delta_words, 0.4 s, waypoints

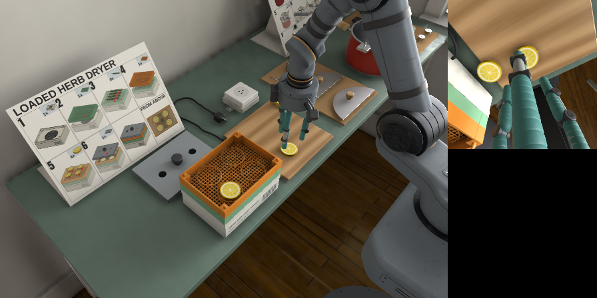R 187 800 769, 0 100 -1, 48 1 88, 59. Base. Camera 888, 0 74 67, 100 0 0

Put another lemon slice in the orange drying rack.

R right 8 down 29 away 11 tipaway 1 cw 1 B500500500
